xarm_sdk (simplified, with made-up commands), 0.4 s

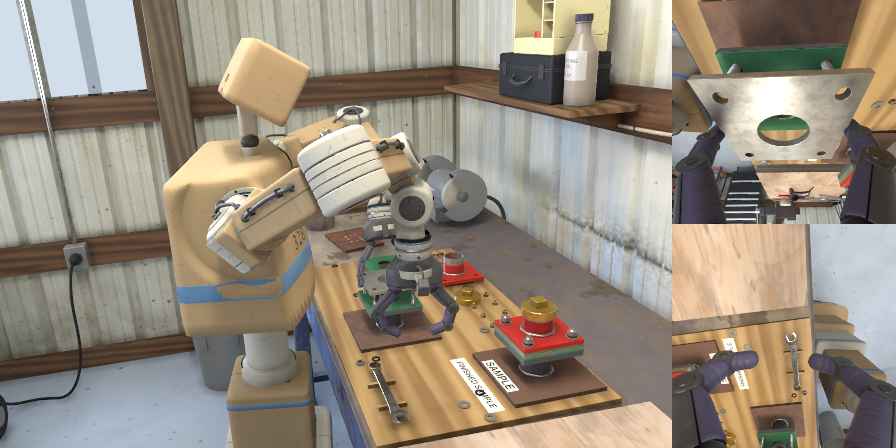R 297 -300 242, 0 0 -100, -100 0 0, 48, tips 0 -33 130, 0 32 130. L 298 153 149, 5 -40 -92, 99 17 -1, 124, tips 0 70 146, 0 -70 146. Base. Camera 171 -1174 740, 1 95 -32, 100 -3 -7
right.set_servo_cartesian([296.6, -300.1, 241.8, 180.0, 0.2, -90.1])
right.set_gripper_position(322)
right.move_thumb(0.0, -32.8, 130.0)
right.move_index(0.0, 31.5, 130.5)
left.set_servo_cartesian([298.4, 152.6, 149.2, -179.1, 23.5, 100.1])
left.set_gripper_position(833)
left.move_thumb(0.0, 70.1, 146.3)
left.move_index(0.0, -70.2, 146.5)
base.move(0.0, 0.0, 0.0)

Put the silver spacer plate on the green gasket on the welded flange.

right.set_servo_cartesian([296.3, -300.1, 242.0, 180.0, 0.2, -90.1])
right.set_gripper_position(325)
right.move_thumb(0.0, -33.4, 130.7)
right.move_index(0.0, 31.6, 130.3)
left.set_servo_cartesian([298.1, 153.6, 144.3, -179.1, 23.6, 100.1])
left.set_gripper_position(732)
left.move_thumb(0.0, 38.1, 150.3)
left.move_index(0.0, -27.1, 149.5)
base.move(0.1, -0.2, 0.0)
